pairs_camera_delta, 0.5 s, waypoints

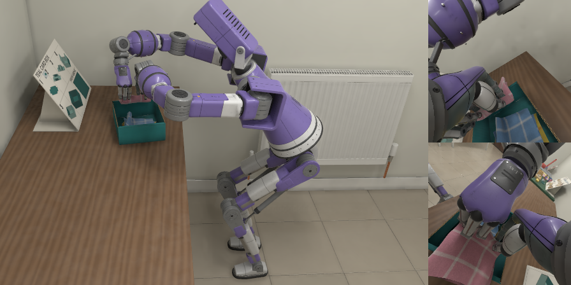R -379 -200 1976, -9 76 64, 25 64 -72, 1, tips 17 33 125, 22 48 125, 4 50 125, -13 47 122. L -302 -208 1996, -10 76 64, 24 65 -72, 0, tips 15 -37 124, 22 -52 126, 5 -52 125, -13 -48 123. Base. Camera 1051, 6 -84 -54

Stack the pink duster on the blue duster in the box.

R: position x=+10 y=+70 z=-15 rotation rx=-2.6 ry=+0.1 rz=-0.7 grip=-1 thumb thumb_x=+3 thumb_y=+34 thumb_z=-15 index index_x=-3 index_y=-19 index_z=-10 middle middle_x=+1 middle_y=-10 middle_z=-5 ring ring_x=+0 ring_y=+1 ring_z=+0 | L: position x=+10 y=+71 z=-15 rotation rx=-2.6 ry=+0.3 rz=-1.2 thumb thumb_x=+5 thumb_y=-33 thumb_z=-16 index index_x=-2 index_y=+20 index_z=-10 middle middle_x=+0 middle_y=+10 middle_z=-5 ring ring_x=+1 ring_y=+6 ring_z=-3 | base forward=+0 left=+0 turn_left=+0.0
